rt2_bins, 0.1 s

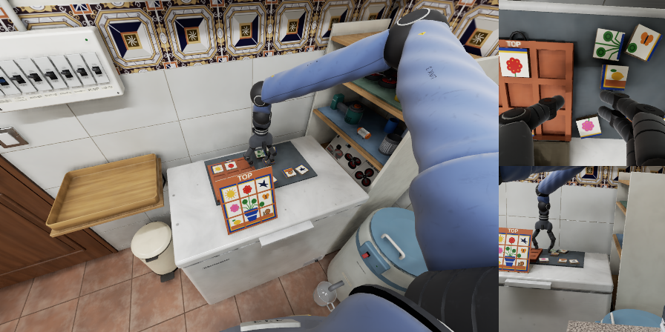R 806 -255 75, 0 0 -100, 7 -100 0, 60, tips 0 -42 176, 15 40 178, -15 41 178. Base. Camera 136 -27 764, 68 -18 -72, -25 -97 0

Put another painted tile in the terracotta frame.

0 136 116 125 129 129 127 154 128 128 128 128 128 128 128 128 128 128 128 128
